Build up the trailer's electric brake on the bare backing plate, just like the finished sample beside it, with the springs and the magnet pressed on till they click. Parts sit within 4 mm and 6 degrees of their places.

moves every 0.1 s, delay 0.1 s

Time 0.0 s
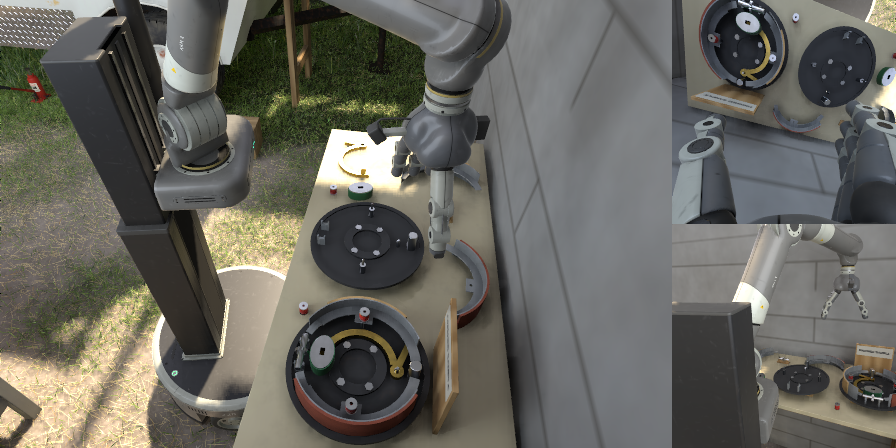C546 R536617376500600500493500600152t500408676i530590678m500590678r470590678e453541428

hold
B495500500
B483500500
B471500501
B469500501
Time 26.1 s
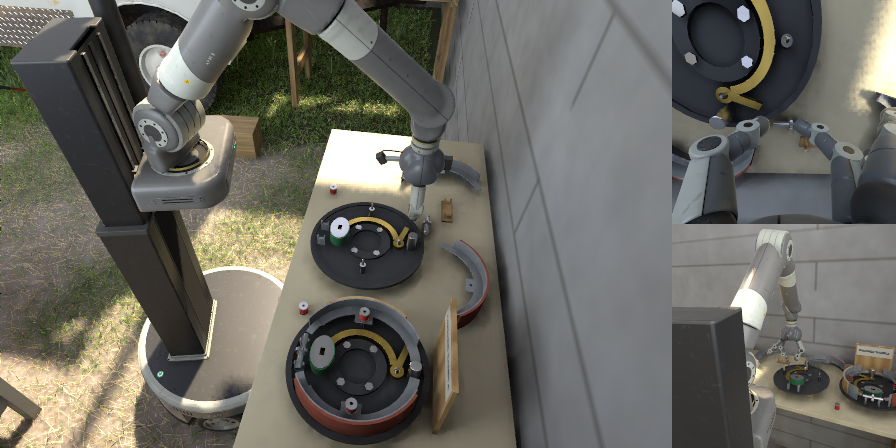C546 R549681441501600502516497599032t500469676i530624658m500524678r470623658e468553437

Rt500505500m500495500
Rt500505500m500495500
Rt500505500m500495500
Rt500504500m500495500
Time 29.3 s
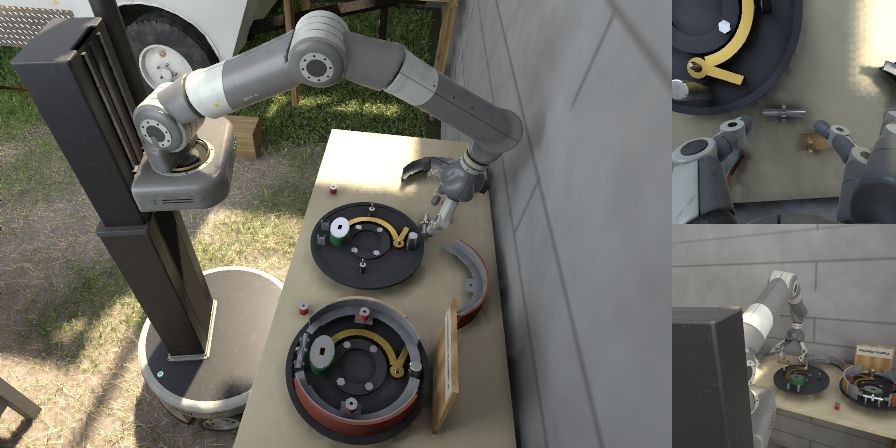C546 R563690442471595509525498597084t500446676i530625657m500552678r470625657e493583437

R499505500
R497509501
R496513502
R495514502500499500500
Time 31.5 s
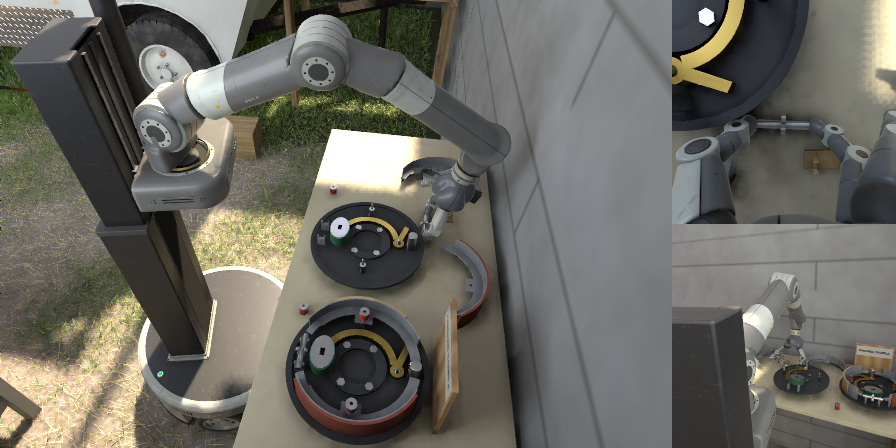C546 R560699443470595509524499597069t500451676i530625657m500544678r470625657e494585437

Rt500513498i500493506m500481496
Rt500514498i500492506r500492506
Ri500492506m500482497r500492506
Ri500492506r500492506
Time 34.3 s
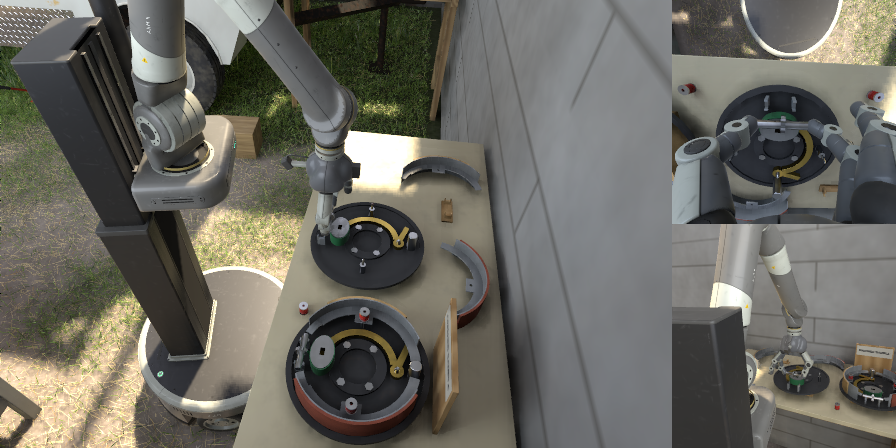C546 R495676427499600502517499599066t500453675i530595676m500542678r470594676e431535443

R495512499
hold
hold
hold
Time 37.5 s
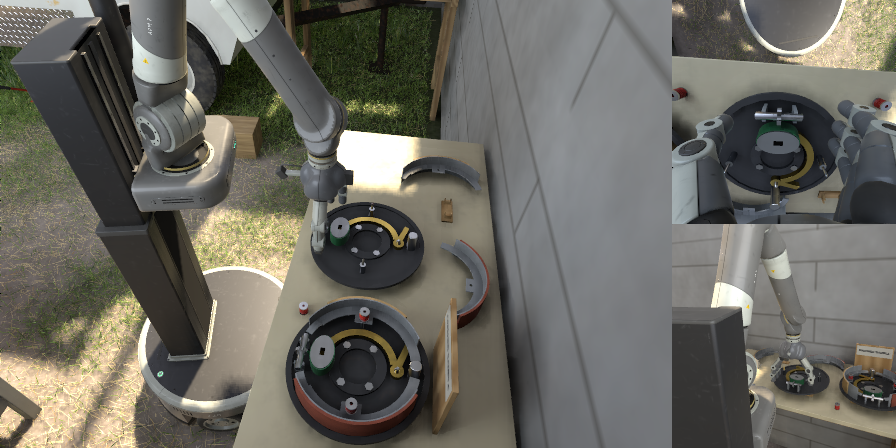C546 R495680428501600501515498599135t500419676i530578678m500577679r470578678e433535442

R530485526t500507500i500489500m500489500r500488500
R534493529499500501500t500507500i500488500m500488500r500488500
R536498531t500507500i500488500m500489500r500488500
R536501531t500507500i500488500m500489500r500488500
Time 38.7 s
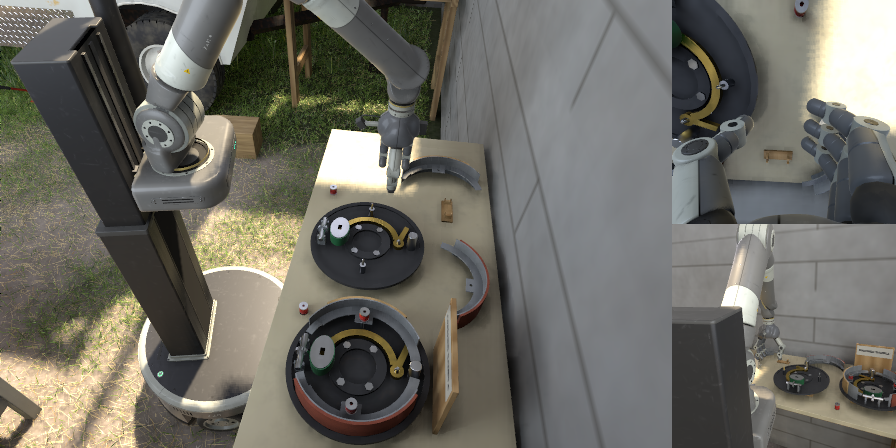C546 R539676468500600499516501599066t500447676i530536678m500536678r470536678e461547449

R535502531499500499500t500512500i500489500m500489500r500489500
R535502530t500512500i500495500m500494500r500495500
R535503530t500512500i500495500m500495500r500496500
R535503531500499500500t500513499m500498500
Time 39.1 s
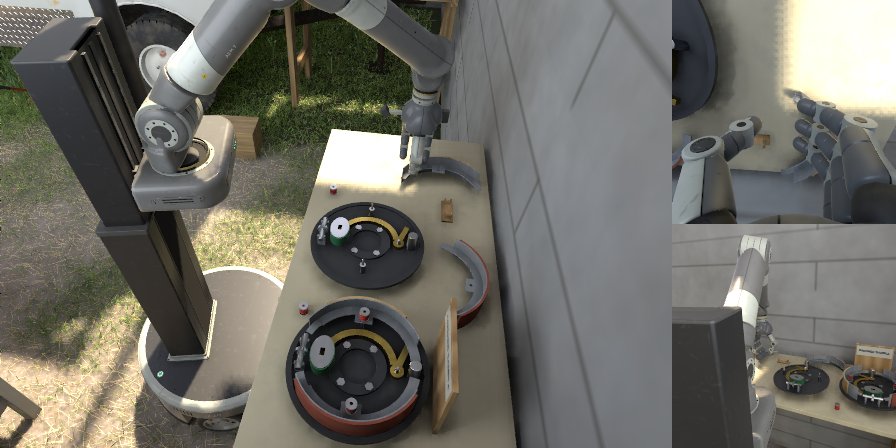C546 R555677482499600498516502599042t500460677i530525678m500525678r470525678e474556455

R535503530t500513499i500498500
R534504530500500499500t500503499i500498500m500498500r500498500
R531506528499500499500t500502500i500499500m500499500r500499500
R526508523t500501500
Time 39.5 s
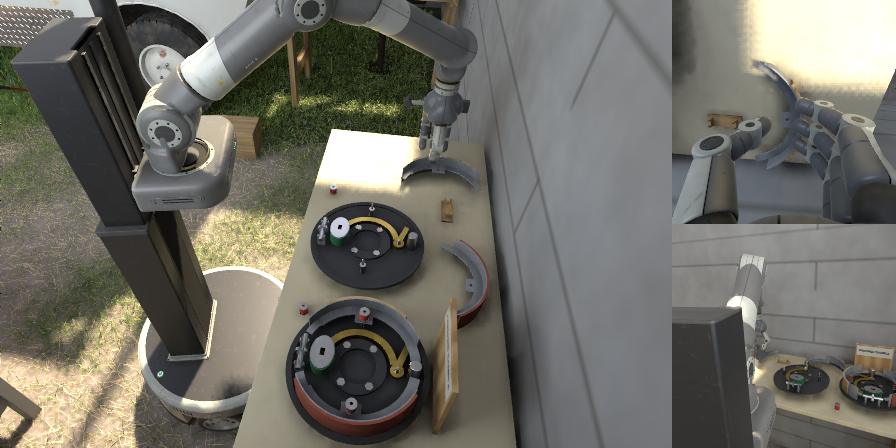C546 R570679496499600497515503599029t500470676i530523678m500523678r470523678e485569463

R518510515t500506499i500498499m500498499r500498499
R510508508t500505500i500501500m500501500r500501500
Rt500504499i500499499m500498499r500498499
Rt500501500i500501500m500501500r500501500
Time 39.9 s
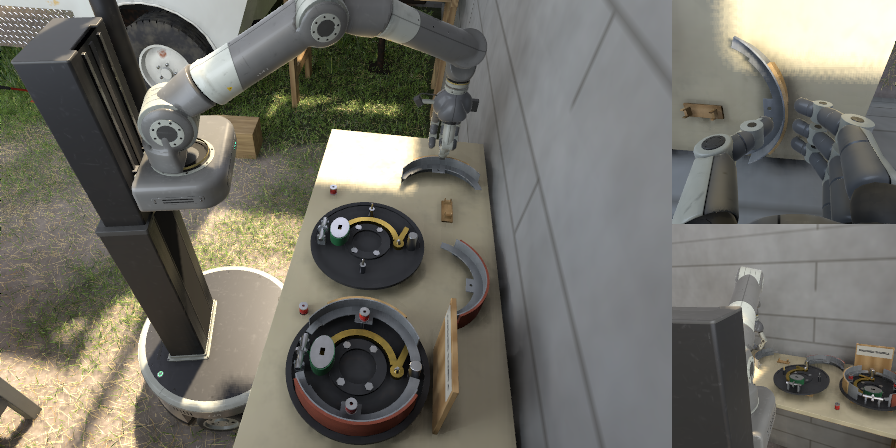C546 R577683502499600496515504599025t500474675i530522678m500522678r470522678e491579469

hold
R500500500
R500502500
R500506500
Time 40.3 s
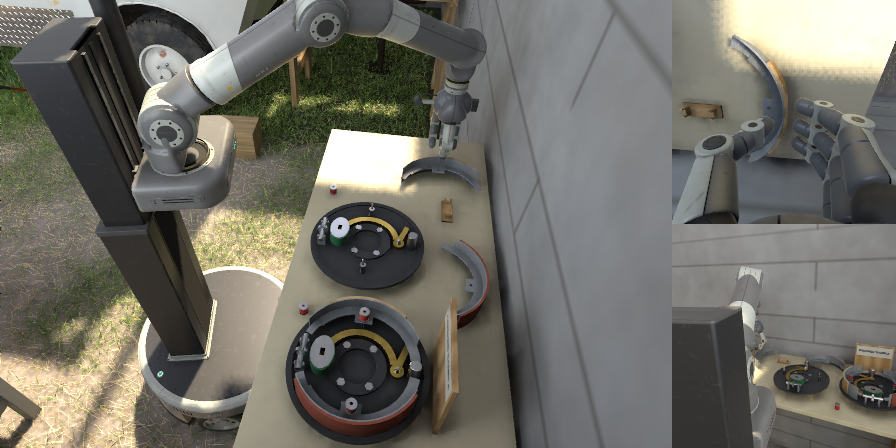C546 R577683502499600497515504599024t500475675i530522678m500522678r470523678e491579469

R500510500
R500514501
R500514501
R500513500
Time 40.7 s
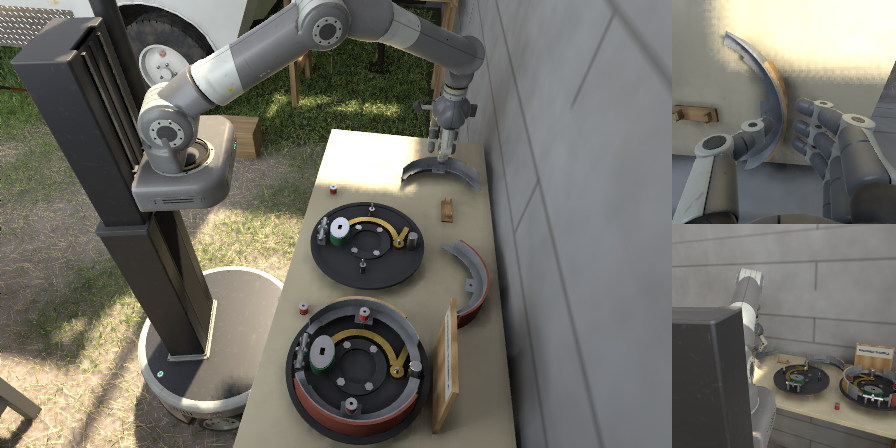C546 R577688502499600496515504599025t500475675i530522678m500522678r470523678e492581469

R500510500
R500506500
R500503500
hold
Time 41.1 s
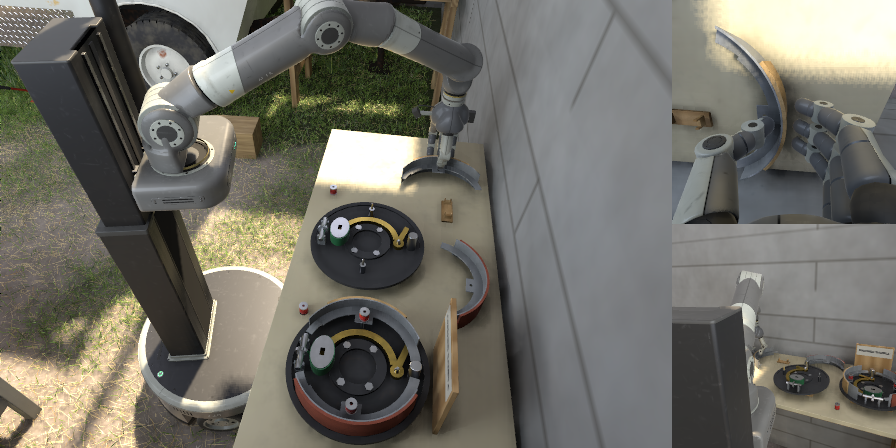C546 R577691502499600496515504599025t500475675i530522678m500522678r470523678e493583470

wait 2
Rt500504500i500496500m500496500r500496500
hold
Rm500496500
Rt500504500i500496500m500496500r500496500
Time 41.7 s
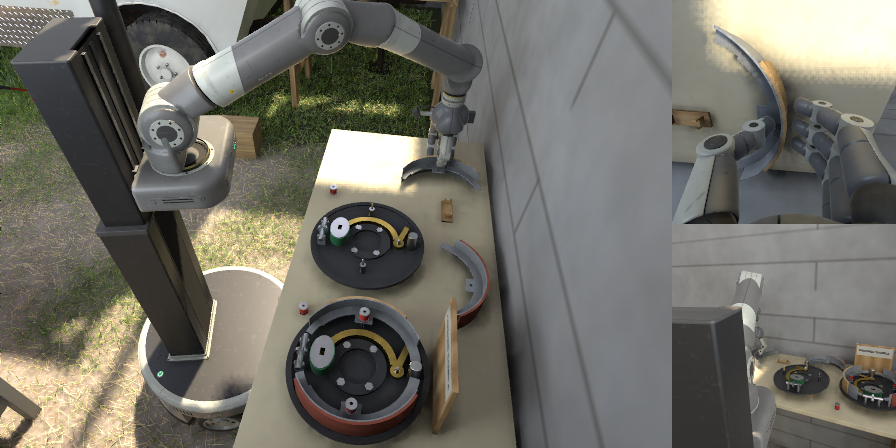C546 R577692502499600497515503599020t500477675i530520678m500520678r470520678e494583470

Ri500496500m500496500r500496500
Rt500504500m500496500
Rt500504500i500496500m500496500r500496500
Ri500496500m500496500r500496500
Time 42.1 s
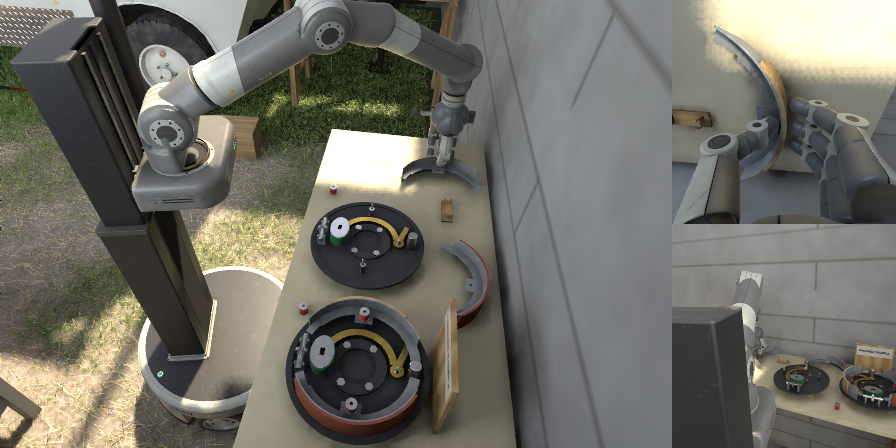C546 R577692502499600497515503599012t500480675i530516678m500516678r470516678e494583470

Rt500504500i500496500m500496500
Ri500496500m500495500r500496500
Rt500504501i500496501m500501500r500496501
Rt500499501i500496501
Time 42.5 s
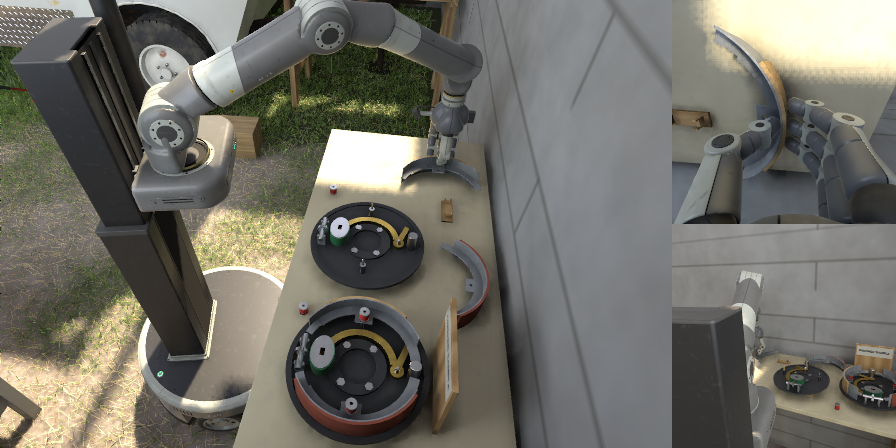C546 R577692502499600497515503599005t500484675i530512678m500513678r470512678e494583470

Ri500496500r500496500
Rt500508496i500496498m500492498r500497498
Rt500520490i500491495m500487495r500492495
Rt500528485i500486493m500483494r500487493
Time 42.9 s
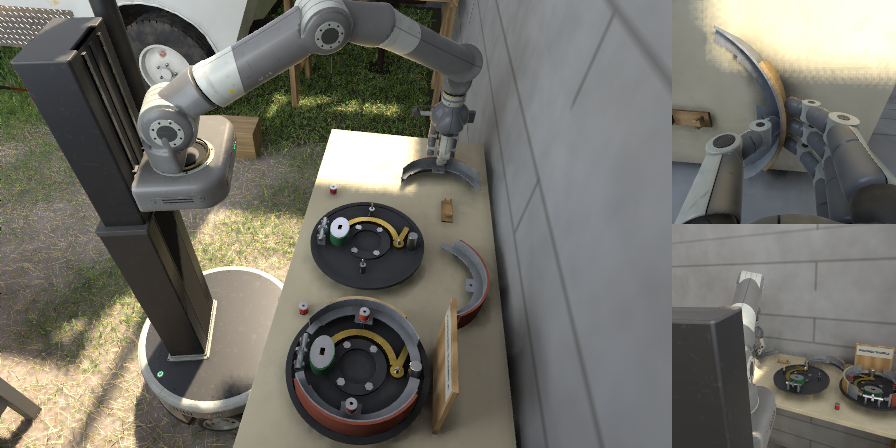C546 R577692502499600497515503599006t500484676i530509679m500513678r470509678e493583470

Rm500484493
Rr500487494
hold
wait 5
R497492497
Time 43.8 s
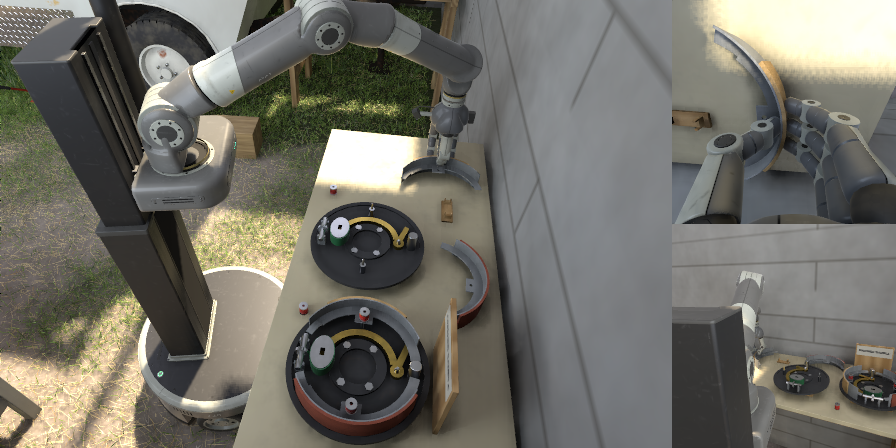C546 R577692502499600497515503599001t500487675i530508678m500511678r470508677e494583469

R493485493
R485479485
R476478478500501500500
R471481472
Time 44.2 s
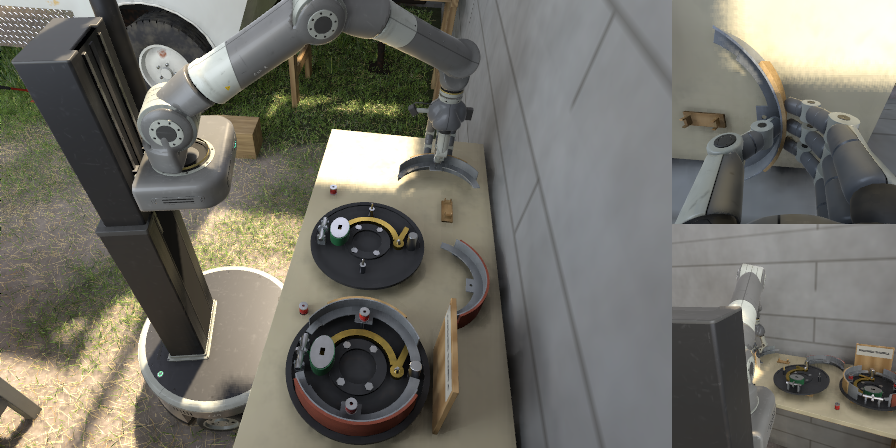C546 R572686497500600497515503599001t500487675i530508678m500511678r470508677e490577467

R468485470
R467487469499501501500
R467488469
R467489469500501501500m500483493
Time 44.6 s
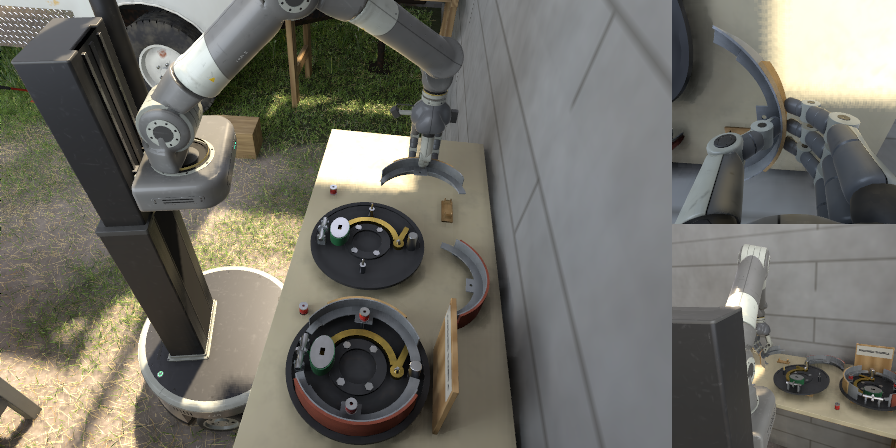C546 R558680484500600497516503599001t500487675i530508678m500511678r470508677e479562458

R468490468500501501500
R468489468499501501500
R467489469499501501500
R467490470
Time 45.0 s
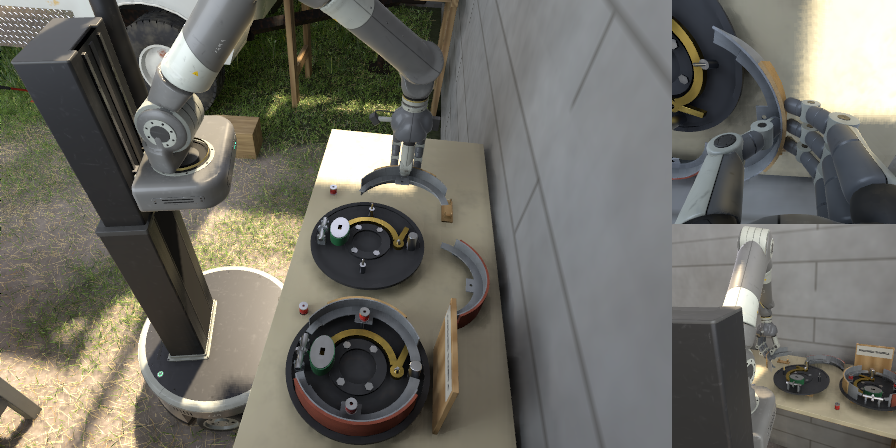C546 R544676469500600497518503598001t500487675i530508678m500511678r470508677e467551452

R468491469499501500500
R469493470
R472495474500501501500
R480500481
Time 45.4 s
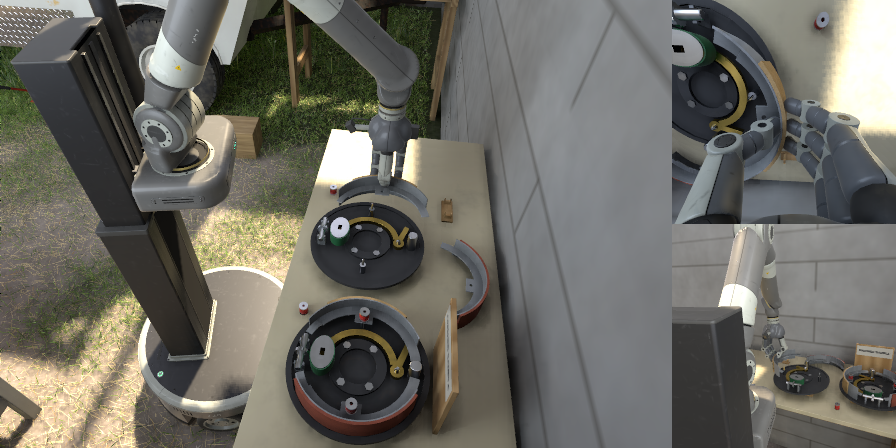C546 R530673456500600497519503598001t500487675i530508678m500511678r470508677e454543448

R489504489
R495503495
hold
hold
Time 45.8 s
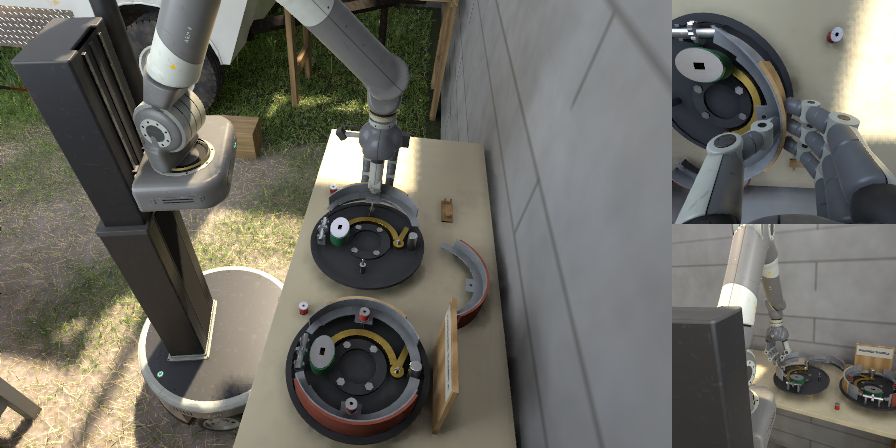C546 R525674452500600497519503598001t500487675i530508678m500511678r470508677e450541446

Rm500482492r500488495
hold
R500499500499501500500
hold
R500500500499502500500
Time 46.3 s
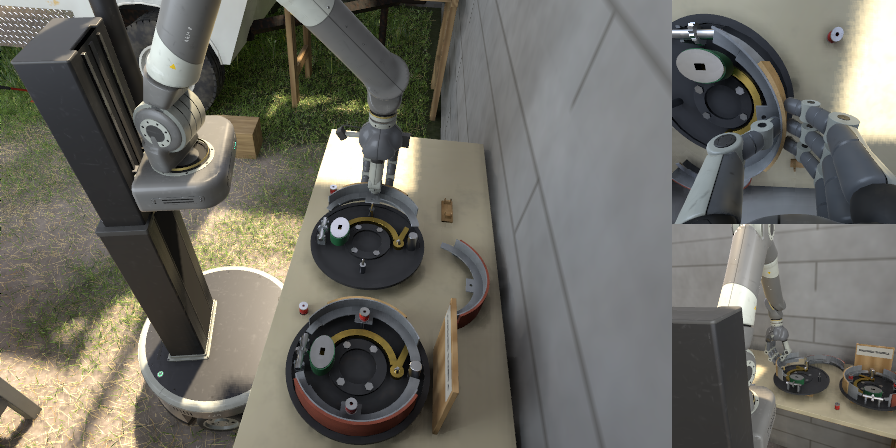C546 R525674452500600497520503598001t500487675i530508678m500511678r470508677e451541446

R500501500
R500503500
R500504500
R500504500
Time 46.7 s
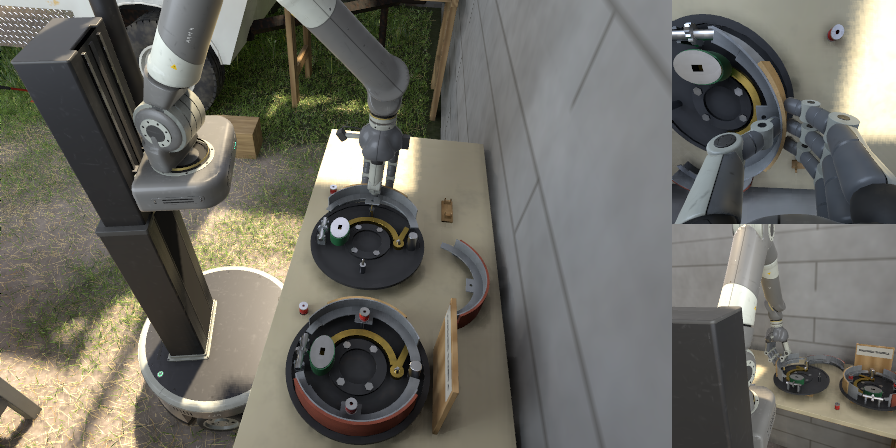C546 R525676452499600496522504598001t500487675i530508678m500511678r470508677e451542446

R500504500
R500504500
R500504500
R499504500
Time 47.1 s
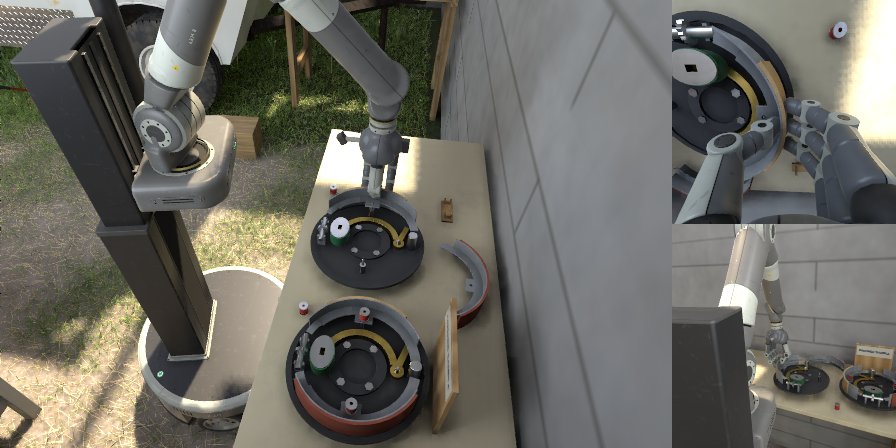C546 R526678452499600496522504598001t500487675i530508678m500511678r470508677e453543446

R499504500500500500500
R500504500
R500504500
R500504500
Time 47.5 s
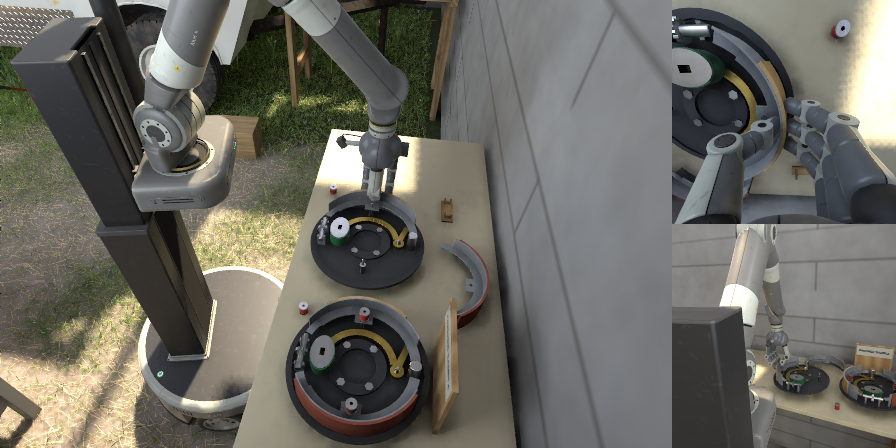C546 R526681452499600496522504598001t500487675i530508678m500511678r470508677e455543446

hold
R500500500
hold
Rt500525487i500488494m500481491
R500499500
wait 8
R500500500t500514493i500493497m500489495r500494497
R500501500t500501500i500499500m500499500r500499500
Rt500499500i500501500m500501500r500501500
Rt500498500i500503500m500503500r500503500
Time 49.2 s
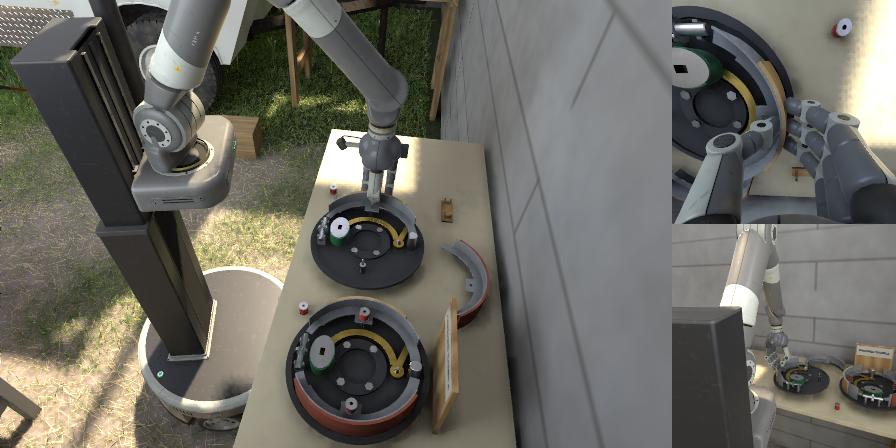C546 R526682452500600496522504598004t500485676i530508678m500512678r470509678e456544446

Rt500497500i500504500m500504500r500504500
hold
Rt500497500
Rt500496500
hold
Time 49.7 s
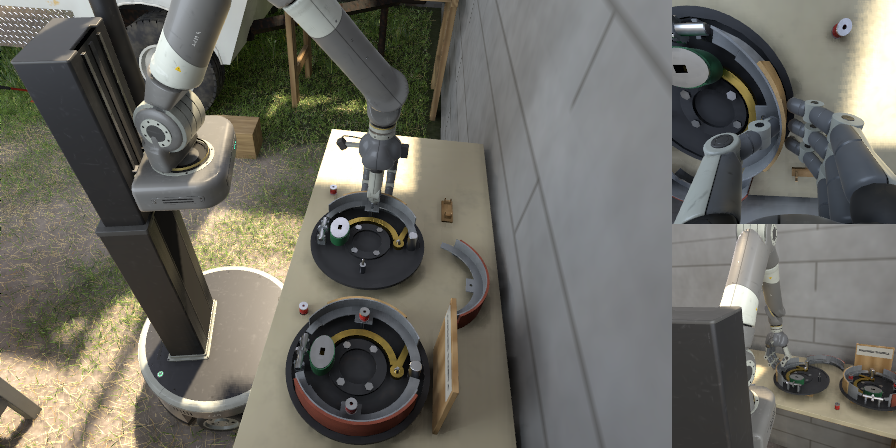C546 R526682452499600496522504598009t500483674i530512678m500516678r470513678e456544446

hold
Rt500496501
Rt500496501
Rt500495502
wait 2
R501491498501503500500t500487502i500510500m500506500r500509500
R503483495502506500500t500485502m500507500
R510478486503512499500t500486501i500509500r500508500
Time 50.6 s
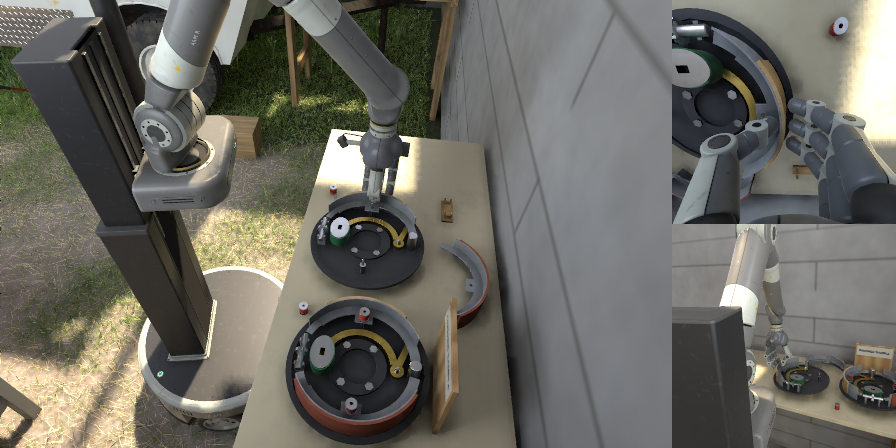C546 R526679451499600497525503597018t500477676i530516678m500518678r470516678e455543446

R520478477504519498500t500493500r500504500
R528484470505522498500t500503499
R531493467506523498500t500506499
R532500465505524497500t500506500
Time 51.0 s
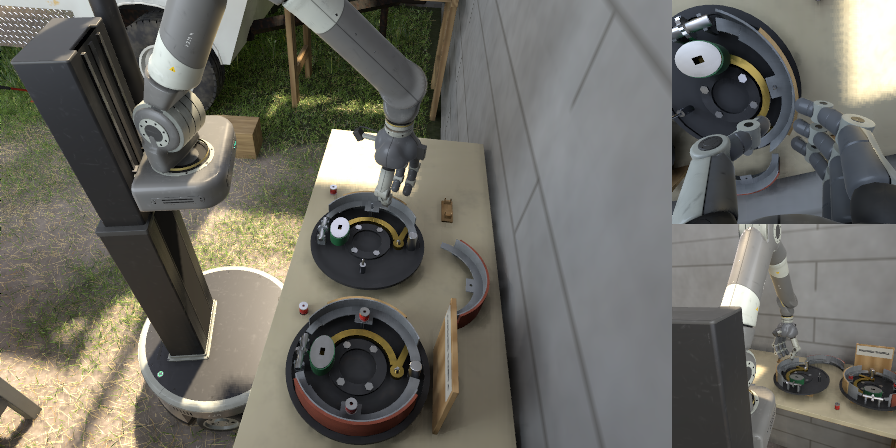C546 R536671441502600503551496586030t500470676i530522678m500523678r470522678e454543442

R533503465504524496500
R532504465504524495500
R532505465504523494500
R532505465503523494500
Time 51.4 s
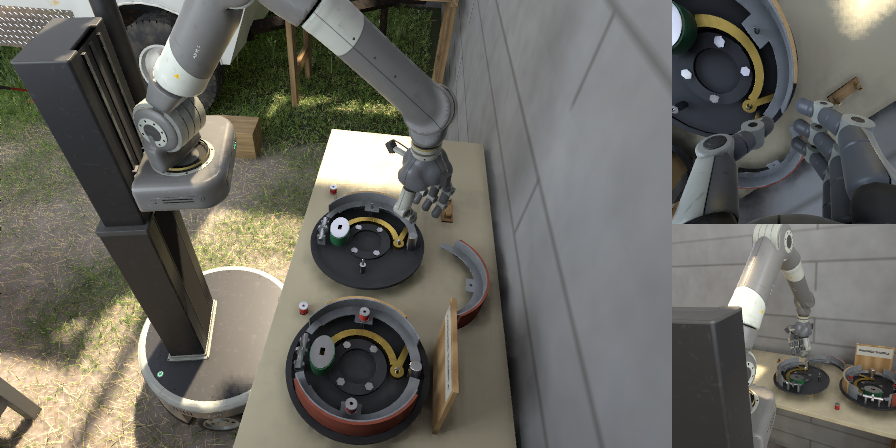C546 R551673426510599508578487561025t500474676i530523678m500523678r470522678e462549436

R532505465502524494500
R532505466502524493500
R532505466501524493500
R532505466501524493500
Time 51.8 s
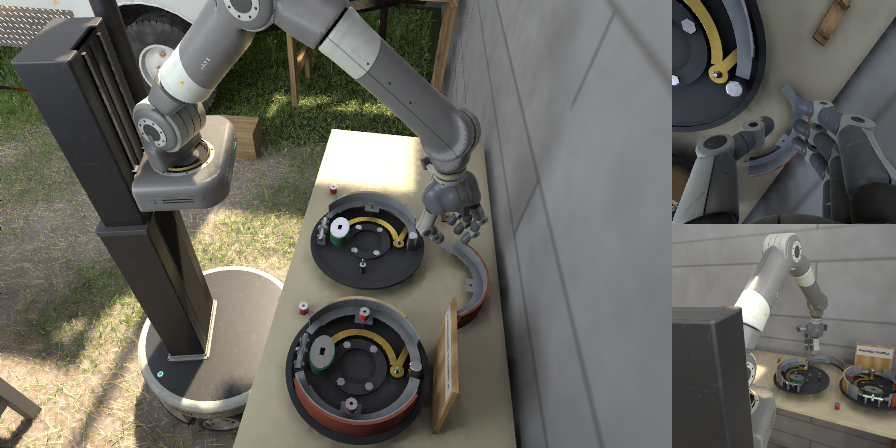C546 R565675410521598507594478528025t500475676i530523678m500523678r470522678e469556431

R532506468500523493500
R530507470499522493500
R527508473499520494500
R519510481499515495500
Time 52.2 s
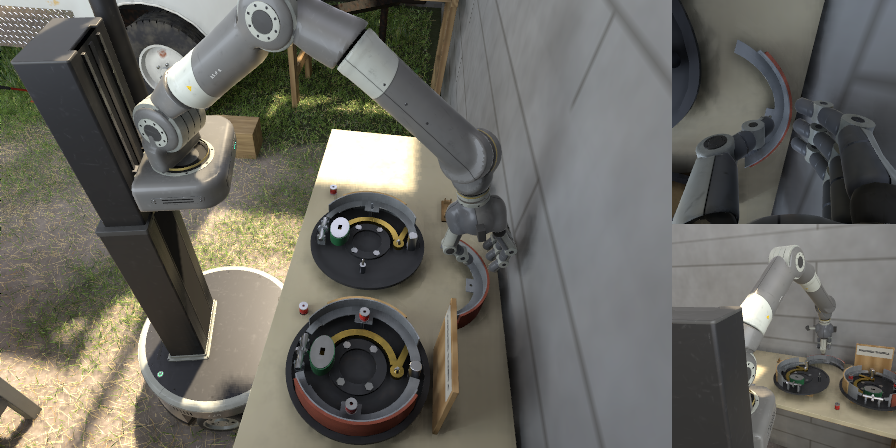C546 R579678396530595498595470494025t500475676i530523678m500523678r470522678e477564429

R511510490499510496500
R504506496499505498500
hold
hold
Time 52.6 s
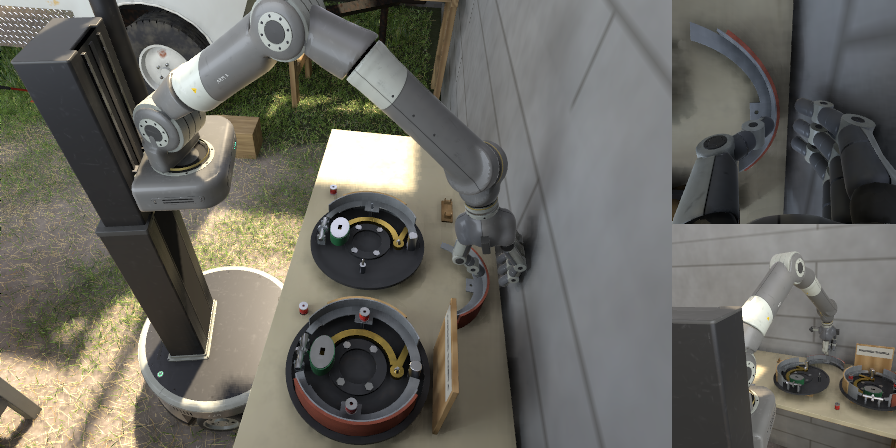C546 R584681391533594494592466482025t500475676i530523678m500523678r470522678e481568429

hold
hold
hold
R501501501
hold
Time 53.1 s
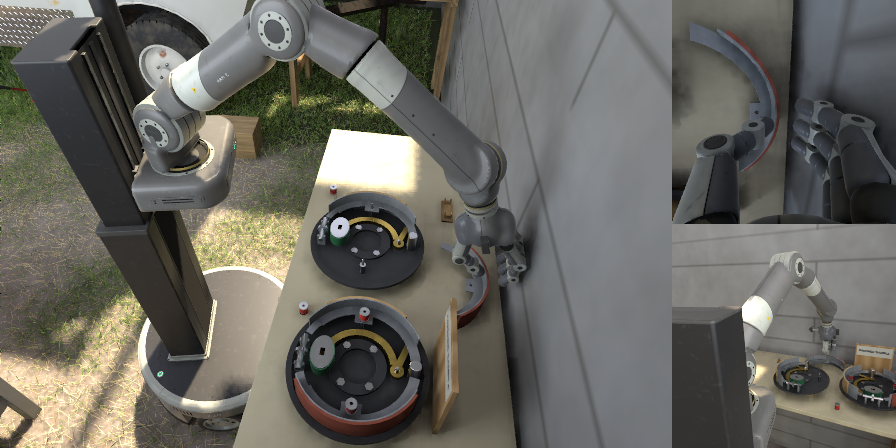C546 R584681391533594494592466482025t500475676i530523678m500523678r470522678e481568430

hold
hold
R499504500
R499509500
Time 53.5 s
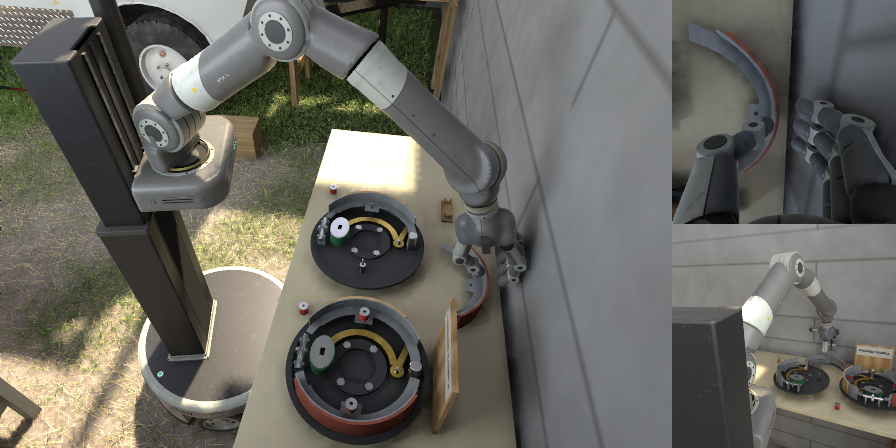C546 R584681392533594493592466482025t500475676i530523678m500523678r470522678e481568430

R500513500
R500515500
R500513500
R499510500
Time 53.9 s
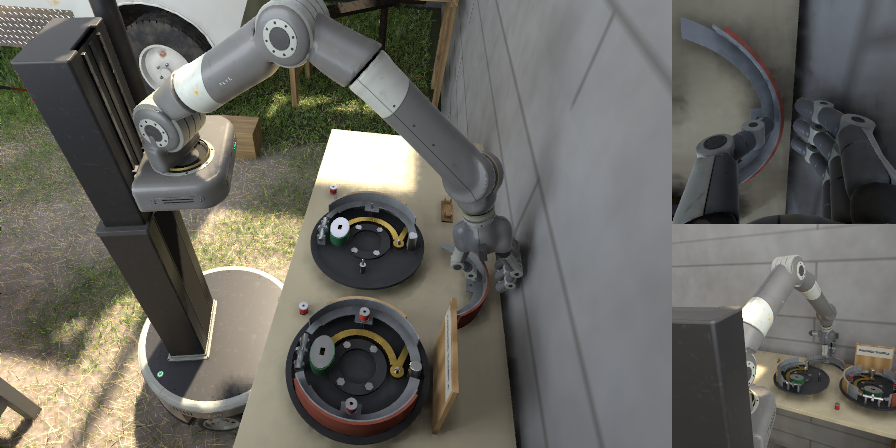C546 R584687392533594494592466482025t500475676i530523678m500523678r470522678e483570429

R499508500
R500505500
hold
R500501500
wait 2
Rt500505500i500495500m500495500r500496500
hold
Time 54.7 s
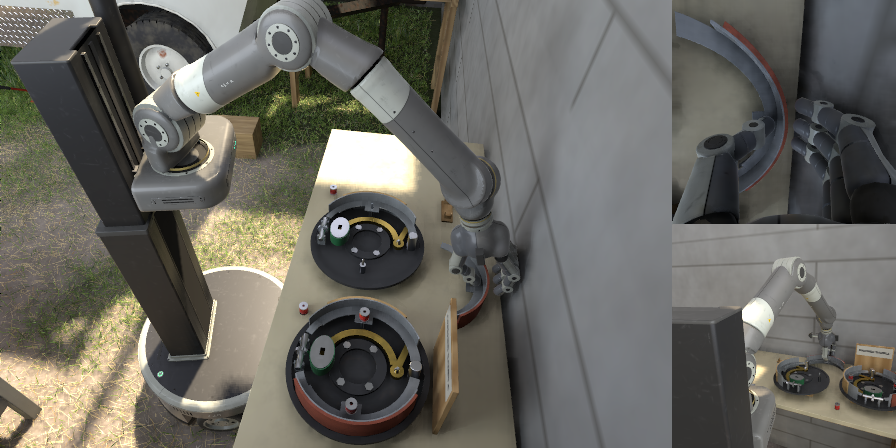C546 R583690392533594494592466482024t500475676i530523678m500523678r470522678e484572428

Rm500495500
Rt500504500i500495500m500495500r500496500
Rt500504500i500495500m500495500r500496500
Rt500504500m500495500r500496500
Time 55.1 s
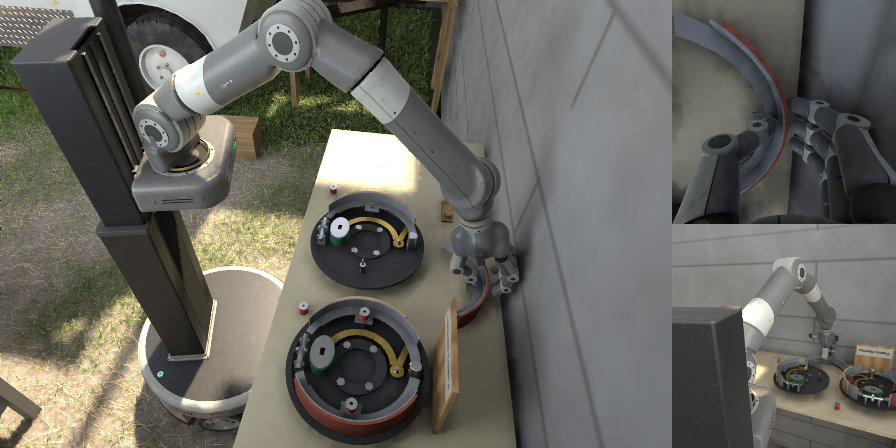C546 R584690392533594494592466482014t500480676i530518678m500517678r470518678e484572428

Rt500504500i500495500m500495500r500496500
Rt500504500i500495500m500495500r500496500
Rt500504500i500495500m500499500r500496500
Rt500499500i500495500r500496500
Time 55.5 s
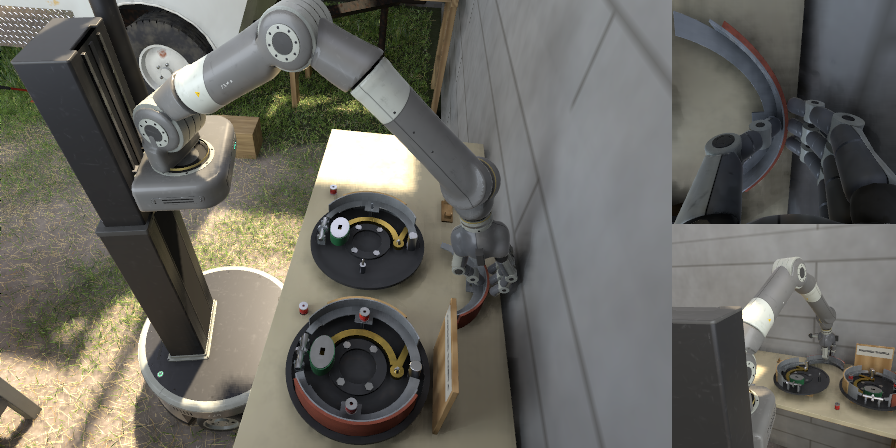C546 R584690392533594494592466482005t500484676i530512678m500513679r470514678e484572428

Rt500499500m500500499r500496500
Ri500500499r500496500
Rt500506498i500497498m500496498r500499499
Rt500517493i500492496m500491497r500494497
Rt500526487i500486494m500485494r500489494
